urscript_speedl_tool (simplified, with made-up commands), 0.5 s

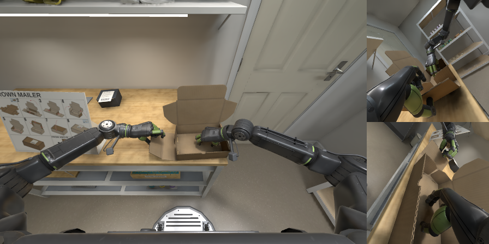R 120 546 340, 3 97 22, -97 -3 26, 50, tips 13 16 123, 23 81 125, 6 80 125, -10 40 65, -21 40 58. L -113 493 328, 62 78 7, -78 62 -7, 27, tips 15 -18 106, 16 -77 107, 6 -44 74, -10 -40 66, -21 -39 60. Base. Head 0 48. Camera 1423, 0 74 67, 100 0 0

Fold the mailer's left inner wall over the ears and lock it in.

right: speedl(in_tool([0.000, 0.001, 0.000, 0.00, 0.00, 0.00]), a=5)
right: rq_move(119)
right: set_thumb([0.000, 0.000, 0.000])
right: set_index([0.000, 0.000, 0.000])
right: set_middle([0.000, 0.000, 0.000])
right: set_ring([0.000, 0.000, 0.000])
right: set_little([0.000, 0.000, 0.000])
left: speedl(in_tool([-0.001, -0.158, -0.012, -0.12, 0.00, 0.00]), a=5)
left: rq_move(178)
left: set_thumb([0.003, 0.005, 0.003])
left: set_index([0.000, 0.000, 0.000])
left: set_middle([0.000, 0.000, 0.000])
left: set_ring([0.000, 0.000, 0.000])
left: set_little([0.000, 0.000, 0.000])
set_base([0.000, 0.000, 0.000])
set_head([0.00, 0.00])
